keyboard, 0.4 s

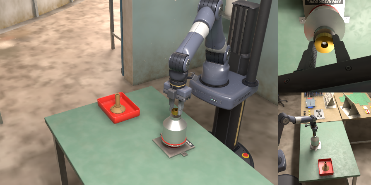R 158 803 1185, 0 100 -1, 72 0 -69, 33. Camera 990, 0 52 86, 100 0 0

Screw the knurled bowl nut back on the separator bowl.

> f2 x33
